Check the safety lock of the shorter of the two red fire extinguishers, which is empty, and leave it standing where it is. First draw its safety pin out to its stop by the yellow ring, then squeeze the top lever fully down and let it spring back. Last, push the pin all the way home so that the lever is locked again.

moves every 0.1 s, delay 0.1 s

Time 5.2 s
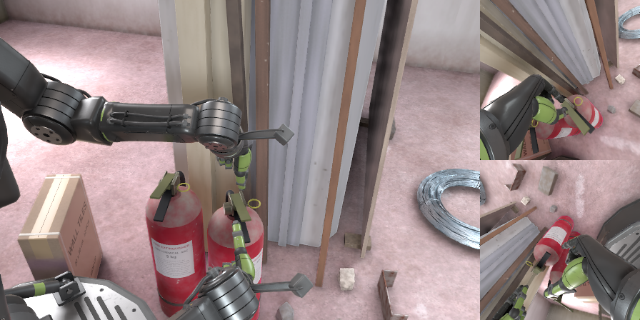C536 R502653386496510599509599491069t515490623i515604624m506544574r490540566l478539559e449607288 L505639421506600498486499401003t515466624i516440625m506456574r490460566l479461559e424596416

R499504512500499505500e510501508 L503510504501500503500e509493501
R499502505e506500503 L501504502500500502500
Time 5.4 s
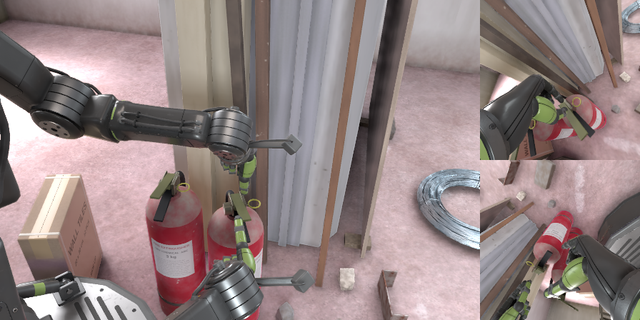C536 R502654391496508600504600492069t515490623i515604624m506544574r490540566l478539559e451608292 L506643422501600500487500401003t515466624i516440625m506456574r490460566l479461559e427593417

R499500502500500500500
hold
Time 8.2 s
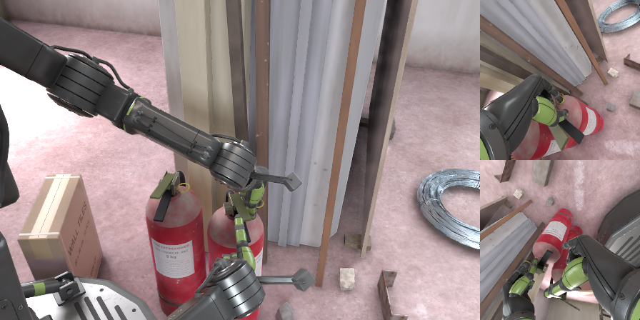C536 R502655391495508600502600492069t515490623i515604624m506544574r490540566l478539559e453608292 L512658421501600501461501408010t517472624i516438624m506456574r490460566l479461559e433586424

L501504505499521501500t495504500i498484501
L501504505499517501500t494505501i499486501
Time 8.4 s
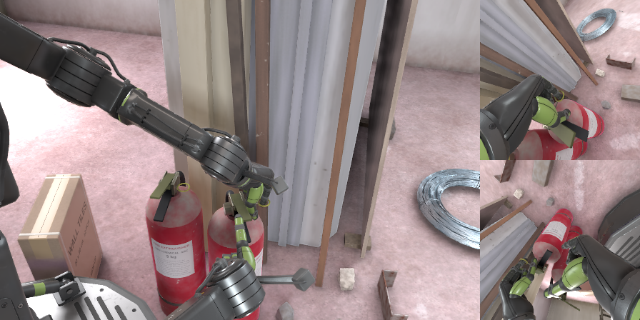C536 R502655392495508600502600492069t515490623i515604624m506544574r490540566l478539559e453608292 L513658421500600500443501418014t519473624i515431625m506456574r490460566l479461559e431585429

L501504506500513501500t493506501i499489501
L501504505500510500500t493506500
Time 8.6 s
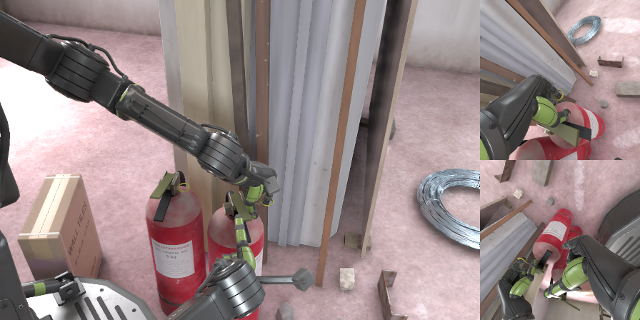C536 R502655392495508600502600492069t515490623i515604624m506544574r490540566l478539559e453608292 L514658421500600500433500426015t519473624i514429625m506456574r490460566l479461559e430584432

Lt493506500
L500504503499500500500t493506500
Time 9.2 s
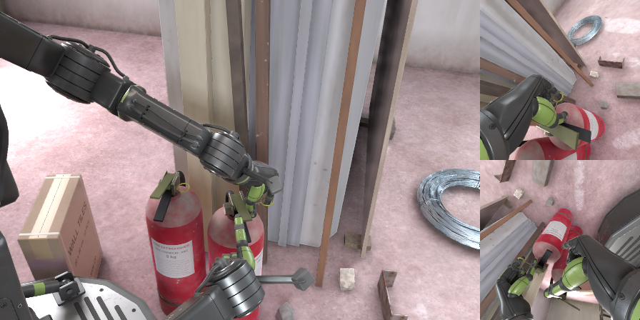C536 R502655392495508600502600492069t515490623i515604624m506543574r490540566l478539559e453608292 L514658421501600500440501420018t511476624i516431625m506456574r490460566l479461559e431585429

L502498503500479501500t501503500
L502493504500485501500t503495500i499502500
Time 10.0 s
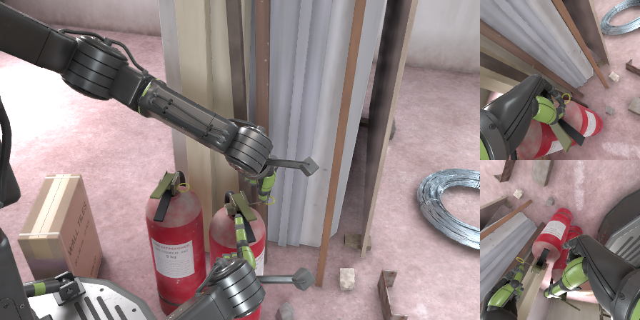C536 R502655392495508600502600492069t515490623i515604624m506543574r490540566l478539559e453608292 L516651422500600500474500404000t516460620i517445622m506456572r490460564l479461557e441578423

Lm500500501l500500501
hold
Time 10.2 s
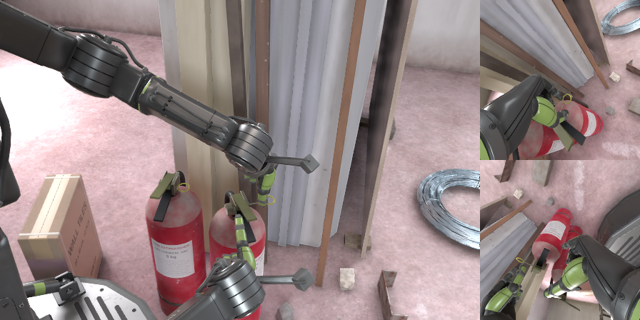C536 R502655392495509600502600492069t515490623i515604624m506544574r490540566l478539559e453608292 L516650422500600500474500403015t515474624i516432625m506456573r490460565l479461559e441578424

hold
hold
hold
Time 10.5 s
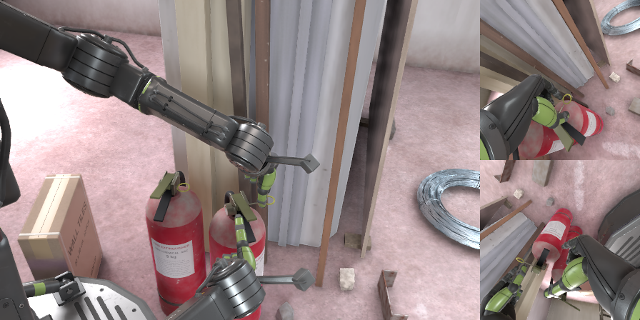C536 R502655392495508600502600492069t515490623i515604624m506543574r490540566l478539559e453608292 L516650422500600500474500404017t515476624i515431626m506456574r490460566l478461560e441578424

hold
hold
hold
hold
L500499500
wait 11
R504502504500499500500t500509501i500495501 L498498500500504500500t500509500i500490500
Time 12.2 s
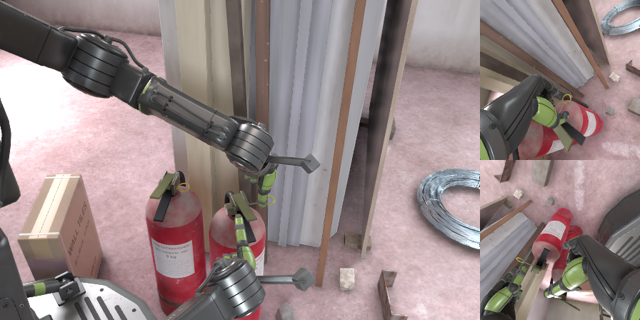C536 R502655392495508600502600492069t515490623i515604624m506543574r490540566l478539559e453608292 L516650422500600500474500404017t515476624i515431626m506456574r490460566l478461560e441578423

R509506508500498500500 L498496501500509500500t500521500i500479500
R512508514500498500500t500507501i500493501e521500512 L497494502500513500500t500531500i500469499
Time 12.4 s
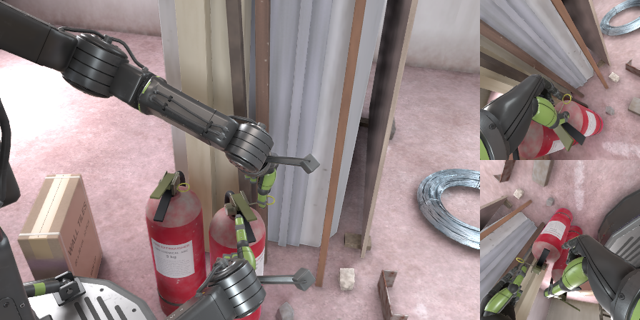C536 R503656392495508599502600492066t515492624i515602625m506544574r490540566l478539559e454608293 L516650421500600500472500404021t515478624i515428626m506456574r490460566l478461560e440578424

R512508518500498500500t500505500i500494500e525499513 L497493502500515500500t500525499i500476498
R509507519499498499500t500505500e521499515 L496494502500516500500
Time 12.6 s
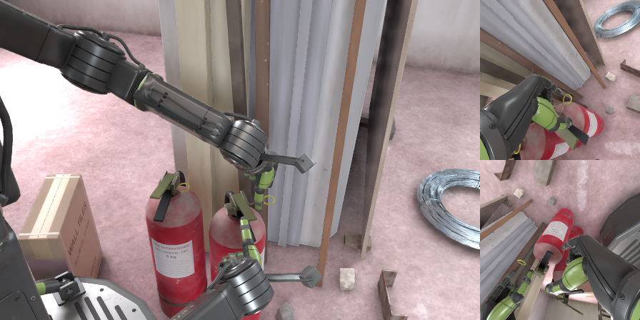C536 R505658395493508599502600492058t515498624i515598626m506543574r490540566l478539559e458608296 L516649422500600500463500407049t515497625i515408626m506456574r490460566l478461560e438578428

R505505519i500496500e516498515 L496495501499517501500t497511497
R501503517500499500500t500505500i500495500e513498511 L496496503499516500500t499504499i500499500
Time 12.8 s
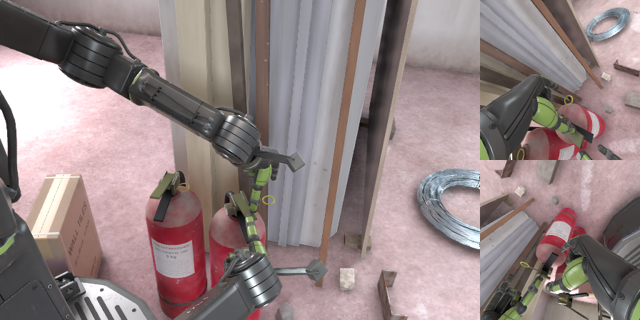C536 R508659399492508599502600492052t515501625i515594626m506543574r490540566l478539559e463608299 L515647422500600500452500412066t516507624i515397624m506456574r490460566l478461560e436578433

R500501512t500505500e509498507 L497497502500516500500
R499500507i500496500e504499504 L496499502500516500500t500499500
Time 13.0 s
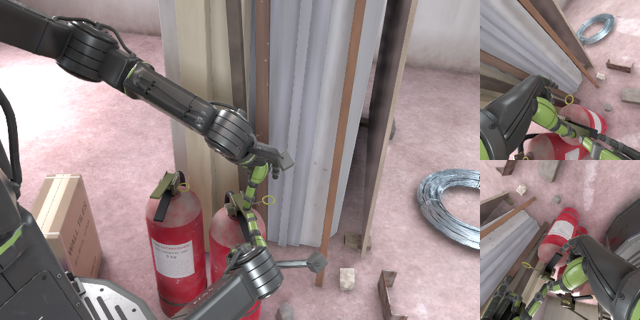C536 R508660403491508599503600492049t515503624i516591626m506543574r490540566l478539559e466607302 L514647423500600500442500419070t515511623i515396624m506456574r490460566l478461560e434577437

R499499504t500499500i500495500 L497500502500516500500
R499500502 L497501502499516500500
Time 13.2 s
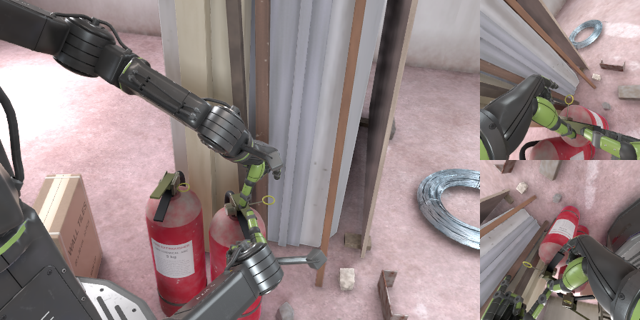C536 R508660405491508599502600492045t515506624i516588626m506543574r490540566l478539559e467607303 L514646423500600500432500426070t515511623i515396624m506456574r490460566l478461560e432576440

Ri500496500 L497501501499517500500
R500501500i500495500 L496501502500516500500
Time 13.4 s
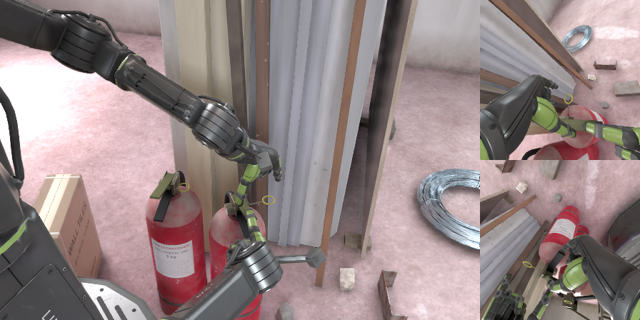C536 R508661405491508599502600492045t515504624i516585626m506543574r490540566l478539559e467607303 L513647423500600500424500435069t515510623i515396624m506456574r490460566l478461560e429575443

R500502500 L497501502500516500500
R499502500i500495500 L497500502500516500500
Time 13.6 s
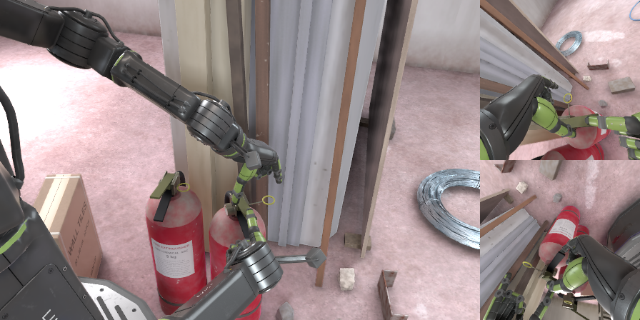C536 R508661405491508599502600492045t515504624i516583626m506544574r490540566l478539559e467607303 L512647424500600500416500445069t515510623i515396624m506456574r490460566l478461560e427575446

R499502499i500495500 L497501502500516500500e495491512
R500503499t500502500i500499500 L497501502499514500500
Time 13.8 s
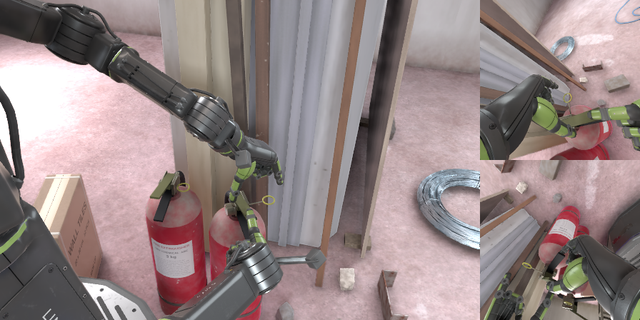C536 R508661405491508599502600492045t515502624i515581626m506543574r490540566l478539559e467607303 L512647424500600500410500456069t515510623i515396624m506456574r490460566l478461560e426574448

R500504499t500517500i501488498m500500498r500501499l501500499 L498500501499511500500
R500504499t501532498i502475494m500500497r500500497l501500497 L498500501500506500500
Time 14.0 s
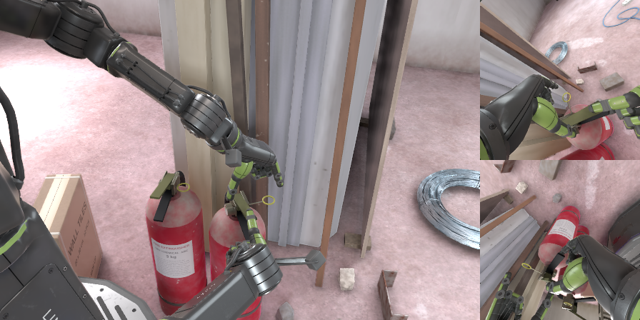C536 R508662405491508599502600492046t515500624i515579626m506543574r490540566l478539559e467607303 L511648424500600500406500466069t515510623i515396624m506456574r490460566l478461560e425572450

R499505499t502542495i503468490m500500497
R499505499m500500497r500500497l501500497
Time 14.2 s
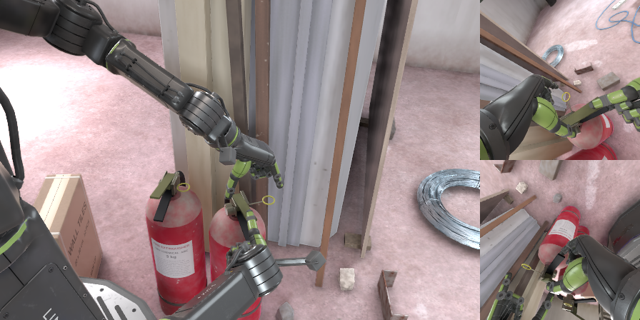C536 R508663405491508599502600492040t515504624i516574625m506544572r490540565l479539558e467607304 L511648425500600500404500471069t515510623i515396624m506456574r490460566l478461560e424571451

R499505499t503539492i505468489m500500497r500500497
R499505498i505469489m500500497r500500497l501501498
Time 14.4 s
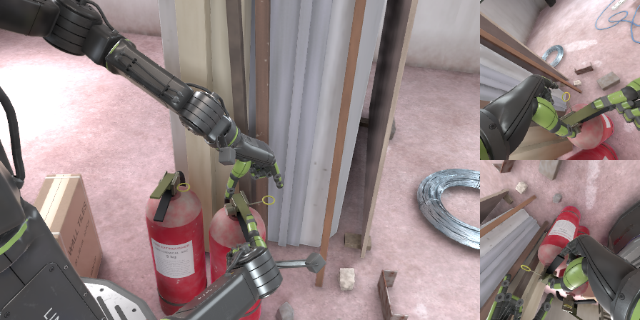C536 R508663405491507599502600493032t515510624i515570624m506543570r490540563l479539556e467607304 L511648425500600500404500471069t515510623i515396624m506456574r490460566l478461560e424571451

R500505498m500500497r500500497l500500498
R502504499t500535492m500500497r500500497l500500498
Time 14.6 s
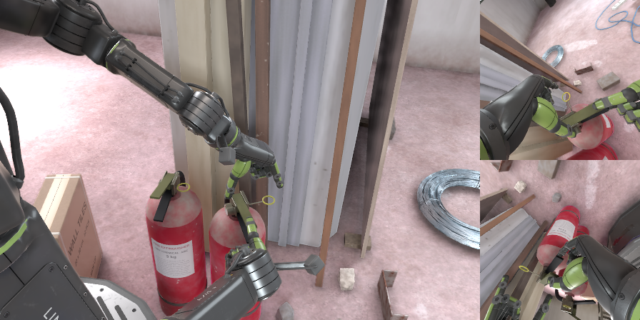C536 R508664405491507599502600493028t517512624i519567625m506544568r490540561l479539555e467607304 L511648425500600500404500471069t515510623i515396624m506456574r490460566l478461560e424571451

R500504498e505498498
R499504498i505475490m500500497r500501498l500501498e507498497
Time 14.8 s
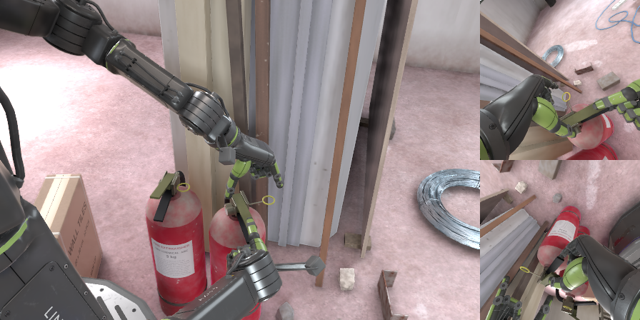C536 R508665405491507599502600493027t515513624i515566624m506544566r491540559l479539554e467607305 L511648425500600500404500471069t515510623i515396624m506456574r490460566l478461560e424571451

Re506498497
R500504498
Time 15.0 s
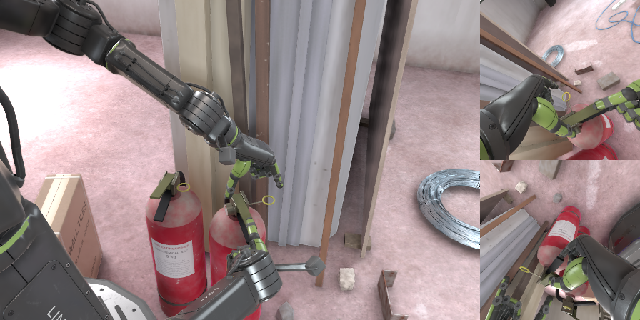C536 R508665405491507599502600494027t515513624i517565624m506544565r491540558l479540553e468607304 L511648425500600500404500471069t515510623i515396624m506456574r490460566l478461560e424571451

Rm500501499r499501499l500501499
hold
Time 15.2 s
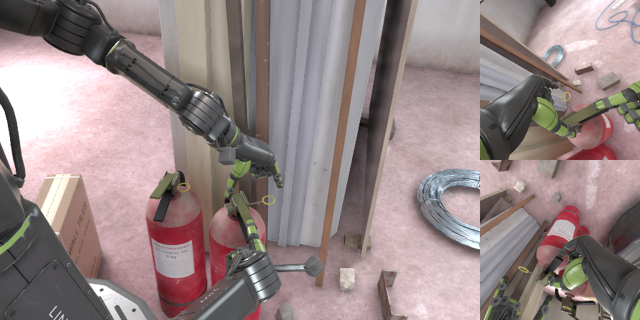C536 R508665405491507599502600494027t517512624i520565624m506544564r491541557l479540552e469607303 L511648425500600500404500471069t515510623i515396624m506456574r490460566l478461560e424571451

hold
R502505498r500502499l500501500
R502506498
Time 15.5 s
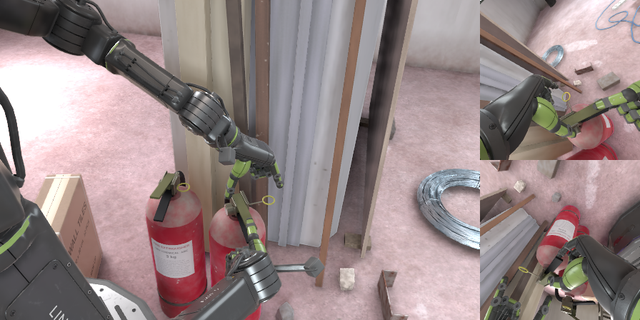C536 R508665405491507599501600494027t517512625i520564624m506544563r490541557l478541551e469607304 L511648425500600500404500471069t515510623i515396624m506456574r490460566l478461560e424571451

R502508498t501536491m500501500
R502509498
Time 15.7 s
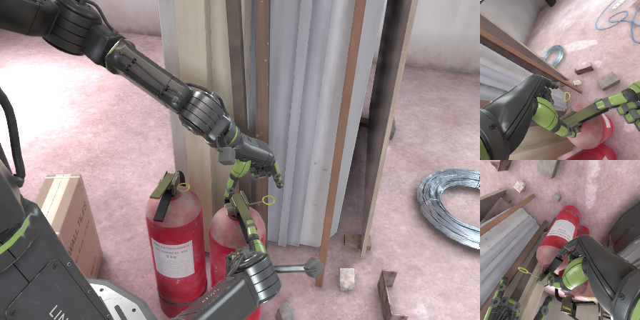C536 R508665405491506599502600494027t517512625i520563624m506544563r490543556l478542551e469607304 L511648425500600500404500471069t515510623i515396624m506456574r490460566l478461560e424571451

R502509498t502536491i499480491
R501508498i499482492
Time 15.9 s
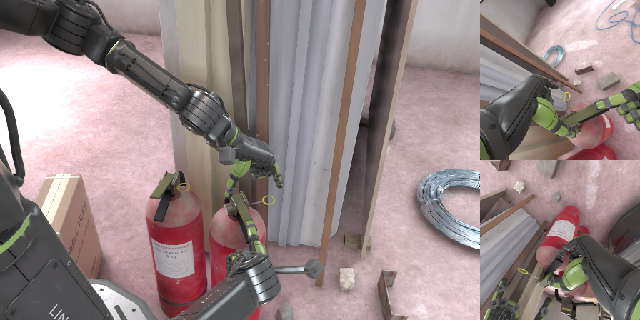C536 R508666405491506599502600494027t517511624i521560624m506545563r490543556l478542551e469607304 L511648425500600500404500471069t515510623i515396624m506456574r490460566l478461560e424571451

R501508497i500484493
Ri501485493
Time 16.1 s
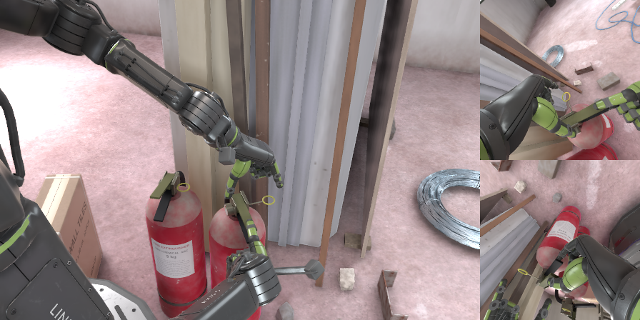C536 R508666405491506599502600494027t516510624i518559623m506545563r490543556l478542551e469607304 L511648425500600500404500471069t515510623i515396624m506456574r490460566l478461560e424571451

R500508497
Rt502538492i502482491 L501500500
hold
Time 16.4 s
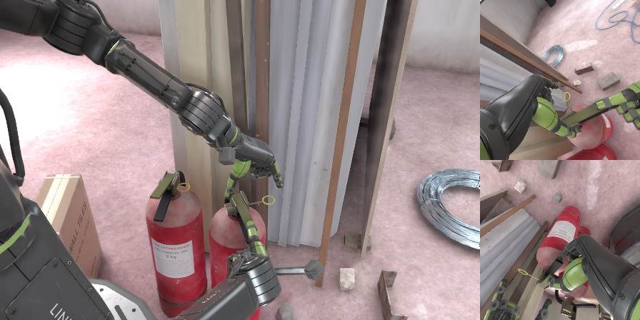C536 R508666405491506599503600494027t516510624i517559623m506545563r490543556l478542551e469607305 L511648425500600500404500471069t515510623i515396624m506456574r490460566l478461560e424571451

hold
R501509497
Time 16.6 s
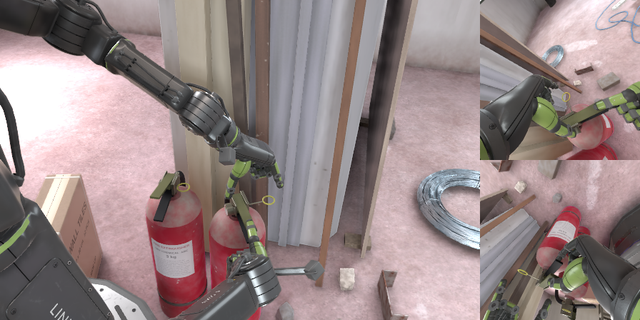C536 R508667405491506599502600494027t516509624i520558623m506545563r490543556l478542551e469607305 L511648425500600500404500471069t515510623i515396624m506456574r490460566l478461560e424571451

R501511497i499483492
R501511497
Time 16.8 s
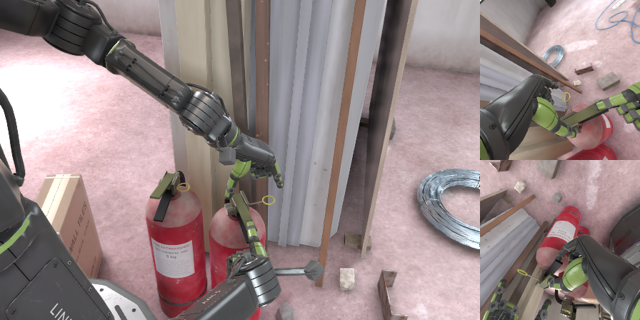C536 R508667405491506599502600494027t516509624i520557622m506545563r490543556l478542551e469607305 L511648425500600500404500471069t515510623i515396624m506456574r490460566l478461560e424571451

R500512497
hold
